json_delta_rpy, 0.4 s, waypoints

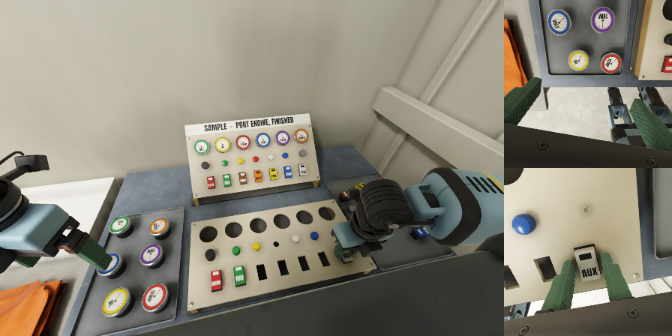R 268 -297 937, 1 0 -100, -1 -100 0, 33. L 286 250 1120, -1 0 -100, -24 -97 1, 110. Base. Head -11 44. Camera 114 -16 1432, 71 -14 -69, -20 -98 0

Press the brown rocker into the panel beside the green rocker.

{"right": {"position": {"x": 43.4, "y": -30.9, "z": 22.7}, "rotation": {"roll": 0.3, "pitch": 0.1, "yaw": 0.3}, "grip": 0.49}, "left": {"position": {"x": 0.0, "y": 0.0, "z": -0.1}}, "base": {"forward": 0.1, "left": 0.1, "turn_left": 0.0}, "head": {"pan": 0.0, "tilt": -0.1}}
